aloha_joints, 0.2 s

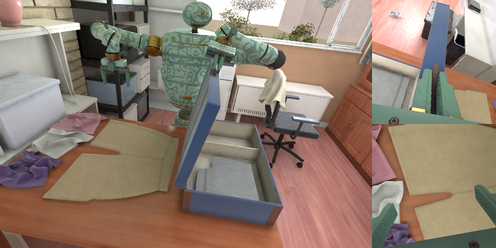R joints 141 72 -130 118 -110 107 -172, 381 -360 333, 0 1 -100, 0 100 1, 110. L joints 104 38 -73 118 -162 103 49, 550 119 506, 86 -12 -50, -3 -98 20, 8. Torso joints 371. Base. Camera 1313 52 709, -85 -3 -52, -9 99 9
[1.816, 0.667, -1.271, 2.055, -2.834, 1.802, 0.856, 0.08, 2.469, 1.256, -2.263, 2.067, -1.916, 1.860, -3.010, 1.00, 0.371, 0.000, 0.000, 0.000]

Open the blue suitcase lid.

[1.923, 0.566, -1.416, 1.992, -2.822, 1.823, 0.897, 0.06, 2.454, 1.249, -2.261, 2.058, -1.912, 1.847, -3.007, 1.00, 0.373, 0.000, 0.000, 0.000]
